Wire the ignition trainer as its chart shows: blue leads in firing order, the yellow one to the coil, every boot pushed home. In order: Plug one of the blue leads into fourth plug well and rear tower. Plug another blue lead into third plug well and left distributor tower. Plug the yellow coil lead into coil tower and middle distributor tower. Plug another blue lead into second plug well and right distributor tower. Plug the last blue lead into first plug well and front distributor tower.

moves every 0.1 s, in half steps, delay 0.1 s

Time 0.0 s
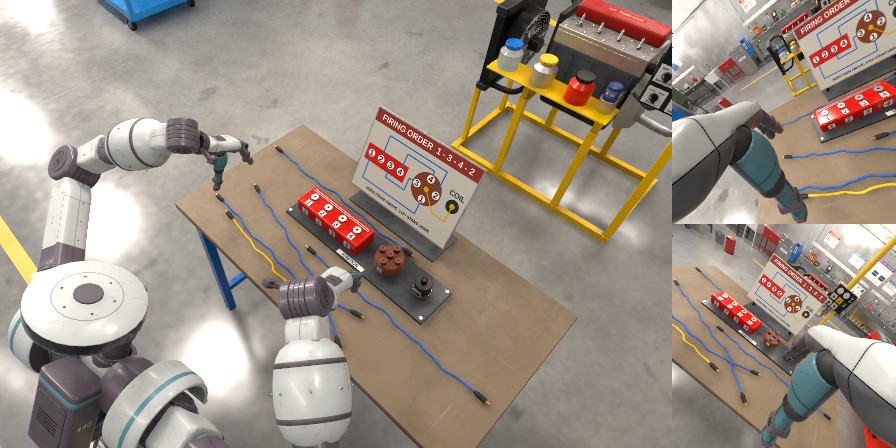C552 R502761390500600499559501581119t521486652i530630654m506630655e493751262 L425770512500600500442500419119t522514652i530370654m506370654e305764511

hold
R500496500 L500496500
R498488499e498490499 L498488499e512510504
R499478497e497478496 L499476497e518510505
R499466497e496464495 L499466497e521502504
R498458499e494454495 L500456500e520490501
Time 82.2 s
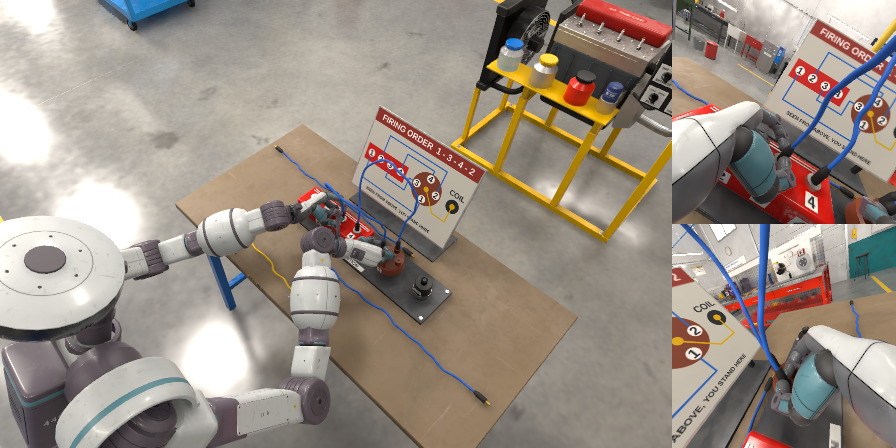C552 R543820475550563559577500436001t528543634i527573636m509556579e482822353 L512822508584550480478499402001t527459633i534430635m509444579e351826467

R502498501500500500500 L502492501
hold
hold
hold
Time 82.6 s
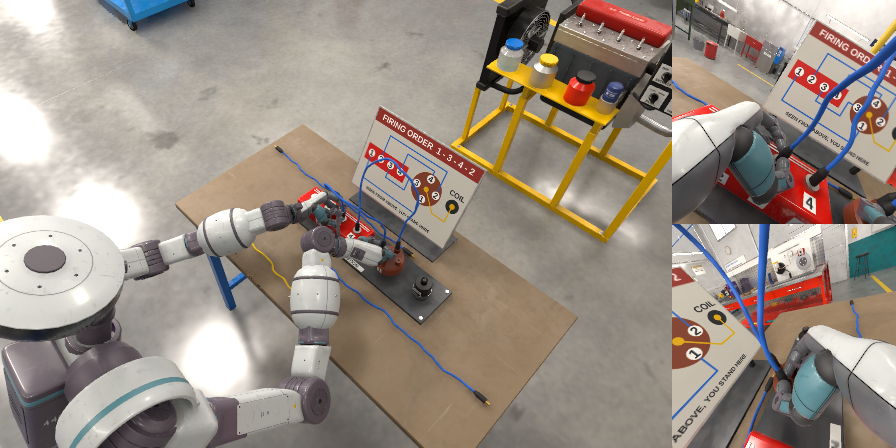C552 R543820475550563559577500436001t527543634i527573636m509556579e482822353 L512822508585550480478499403001t525458633i531429635m509444579e351825467

Rt500516491i504483489
hold
hold
hold
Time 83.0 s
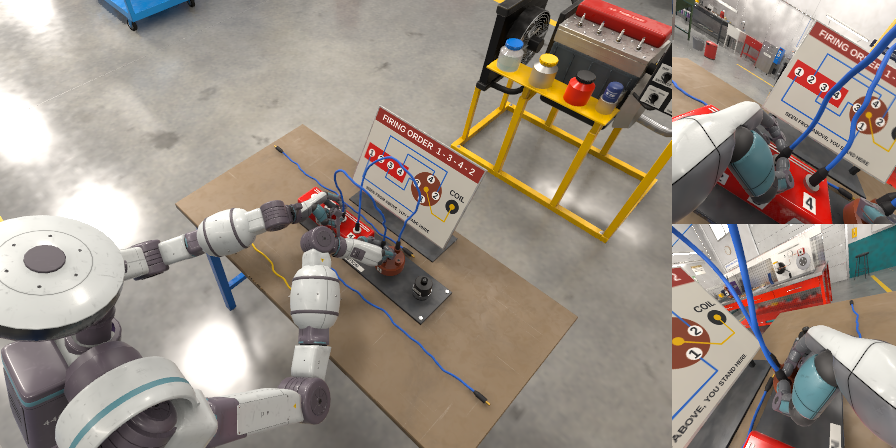C552 R542820475550563559576500436001t527543633i529573636m509556579e482822353 L512822508585550480478500403001t525458633i530429635m509444579e351825467

hold
hold
hold
Rt501516492
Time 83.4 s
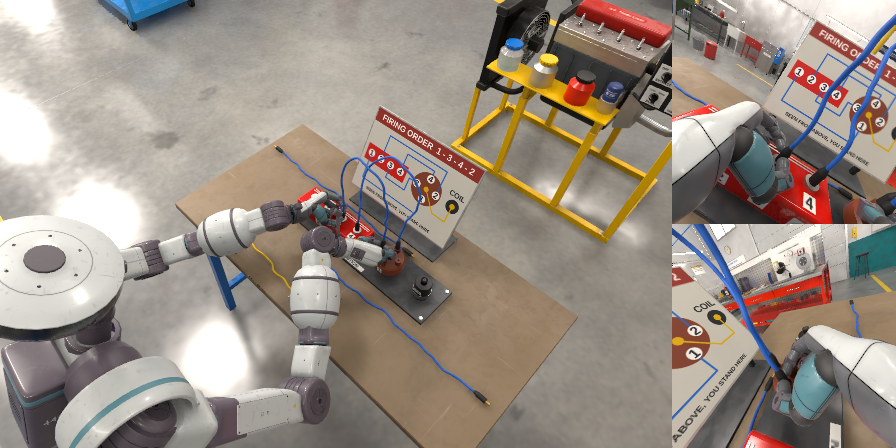C552 R542820475550563559576500436001t527543633i530573636m509556579e482822353 L512822508585550480478500403001t525458633i530429635m509444579e351825467

hold
hold
hold
hold
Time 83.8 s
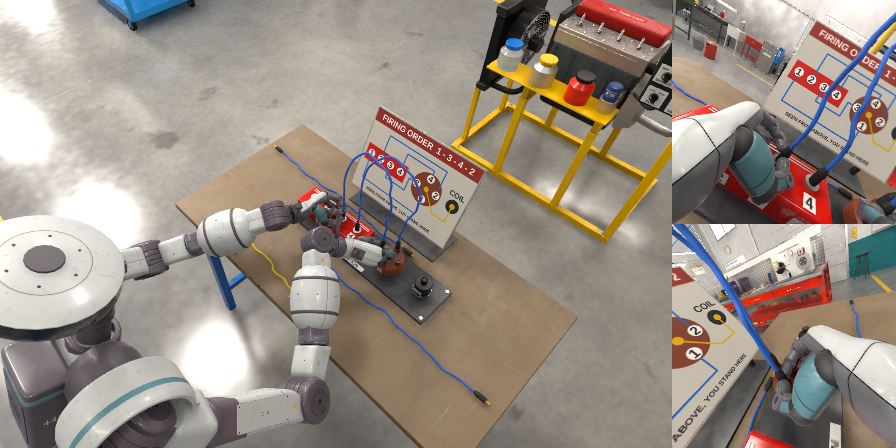C552 R542820475550563560577500436001t528543633i530573636m509556579e482822353 L512822508585549480478500403001t525458633i530429635m509444579e351825467

hold
hold
hold
Rt501509496i499490494 Lt502490496i500509495
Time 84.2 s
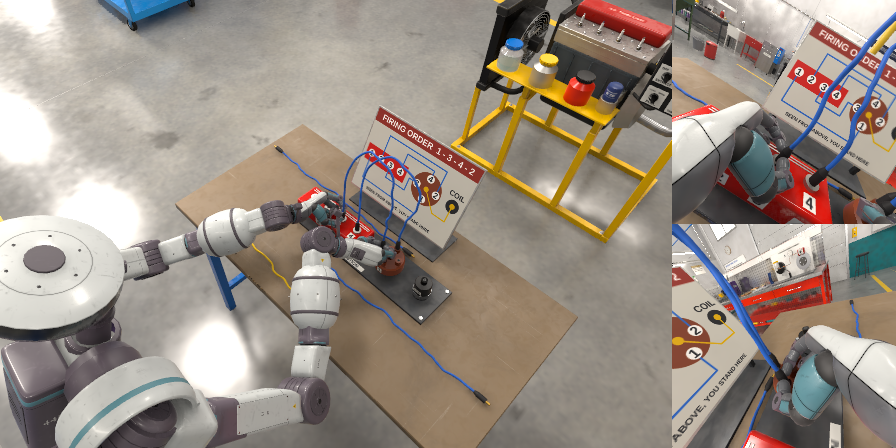C552 R542820475550563560577500436001t528543633i530573636m509556579e482822353 L512822508585549480478500403001t525458633i530429635m509444579e351825467

Rt500501500i500499500 Lt500499500i500501500
Rt500499500i501500500 Lt500501500i500499500
Ri502501500
Rt500499500 Lt500501499i500499499
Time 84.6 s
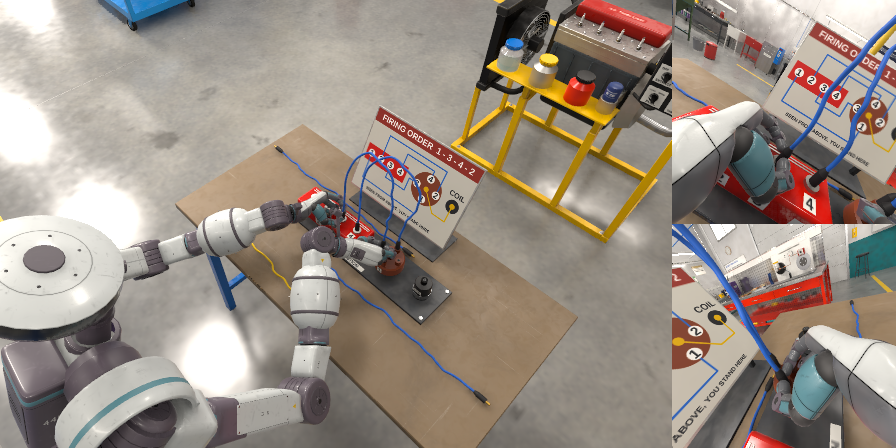C552 R543820475550563560577500436003t527542634i530574637m509556579e482822353 L512821509585549481478500403003t524460634i530428636m509444579e351825467

Rt500499500i500501500
Rt501495500i500505500 Lt500505500i500496500
Rt499491501i499510499m500499506 Lt500509501i498490500m500501506
Rt498489501i497509499m500498509 Li497490500m500500507
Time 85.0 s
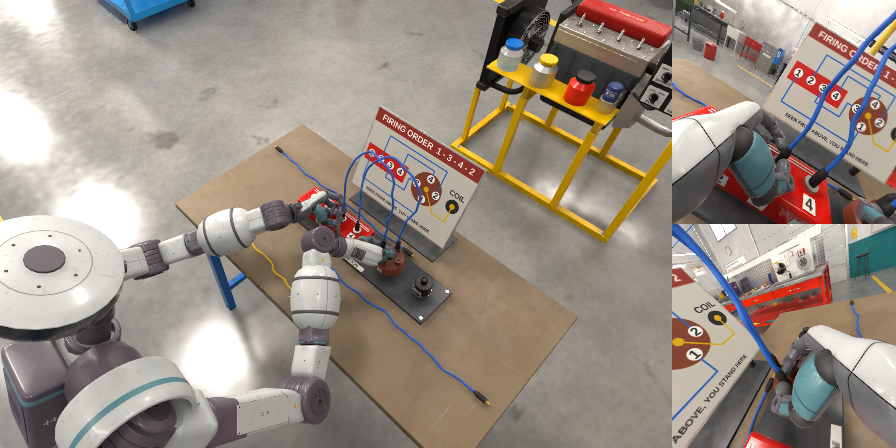C552 R543820475550563559577500436007t528539633i530577637m509556579e482821353 L512821509585549481478500403008t524463633i530425636m509444579e351825467

Rt497495500i497505499m500498509 Lt500503500i497494500m500499509
R500500500t498500499i497501499m500500507 Lt500499500i497498500m500500507
Ri498499500m500501505 Li498500500m500501506
Rm500501504 Lt500499500m500501504
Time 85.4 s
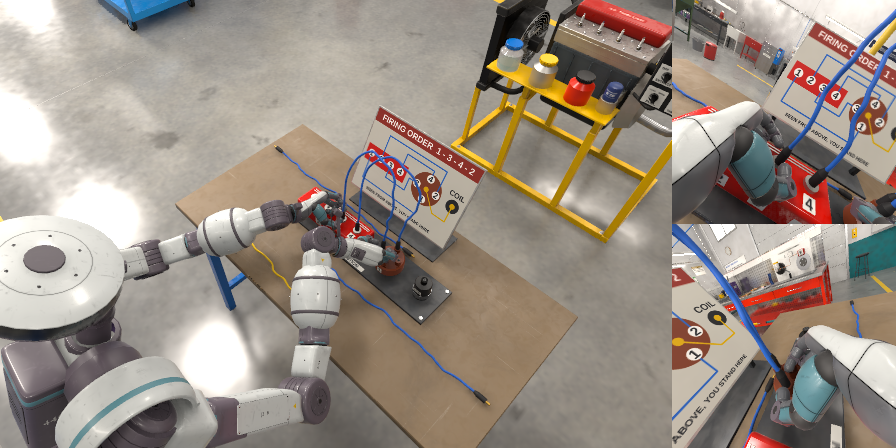C552 R543820475550563559577500436016t525532633i527584635m509554590e482821353 L512821508585550481478500403016t524467634i526417635m509445589e351825467

hold
hold
Lm500500501
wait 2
R493496492 L491498500
R479488476 L472492502
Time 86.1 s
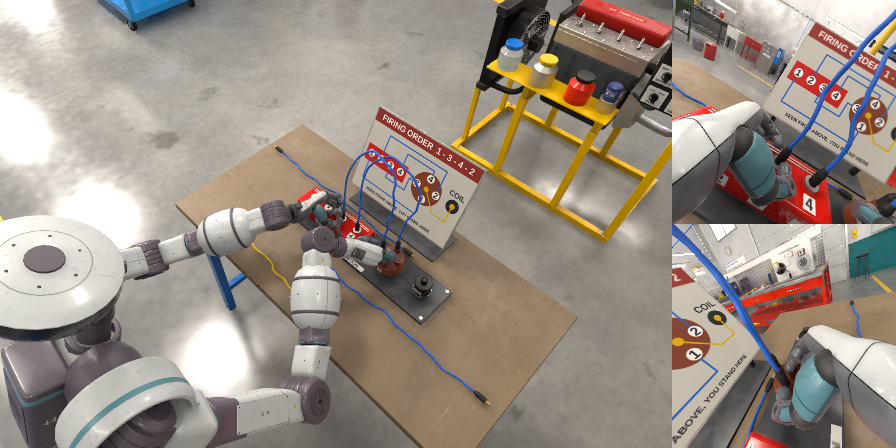C552 R543820475550563559577500436015t524533633i526583636m509555593e482821353 L512821508585550481478500403015t524467633i526417635m509446593e351825467

R463482459496496500500 L451486500503502504500
R452480449489486499500e513512448 L436484494506506510500
R449484447482476500500e525506438 L429486491510510516500
R451490450475472501500e528500436 L423490492513514522500
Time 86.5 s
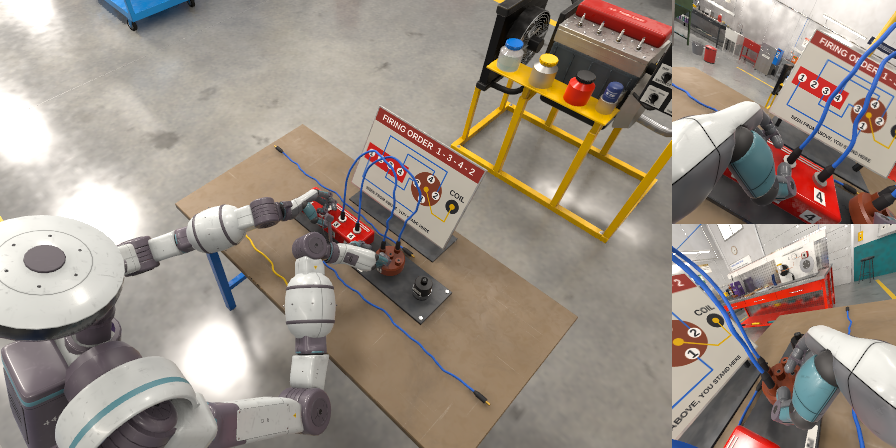C552 R535817467547565559580497440015t524533633i526583636m509555593e483824347 L502819508582554481476502403015t524467633i526417635m509446593e343824470

R451496455473470500500e527496442 L419494497516516526500
R451496459473468500500 L414494506516518526500
R449500458472468502500 L410498510516518526500
R450500461472468502500 L405496515516518526500e413416548
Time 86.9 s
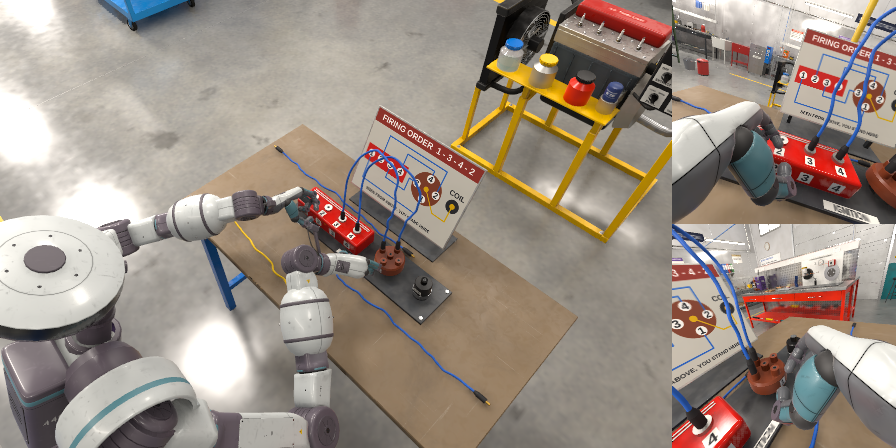C552 R525816458535575555591488459015t524533633i526583636m509555593e488824334 L485819508570568479465508407015t524467633i526417635m509446593e327813479

R449504463472468502500 L403500518516516526500e413412543
R451506464473466500500e529482456 L403502523516516526500
R450508466471466499500e527482460 L404506525516516526500
R450510466470468501500e524480465 L403504527514516525500
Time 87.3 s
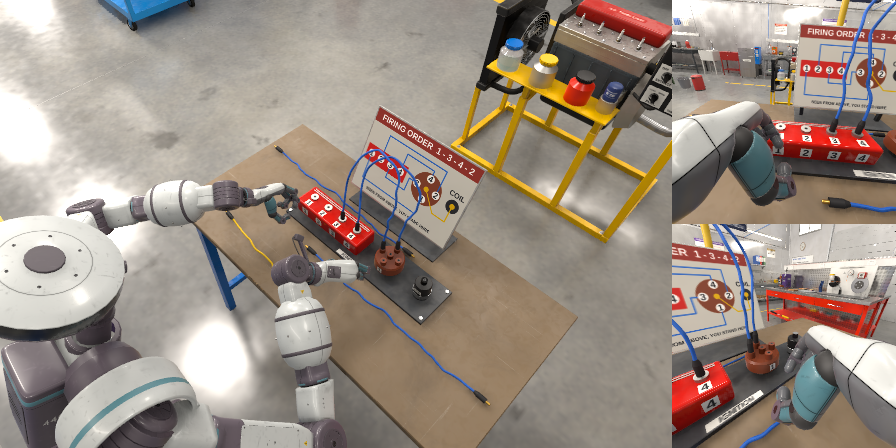C552 R514817450524585547597482483015t524533633i526583636m509555593e493822325 L466819512555581482454512412015t524467633i526417635m509446593e310797487

R449512467472468502500e522482471 L404508530514516525500
R451514468472468502500e521482472 L406510531514514525500
R454516472472468502500e521484477 L406512531514514525500
R455516473472468502500e519482480 L408512532514514525500
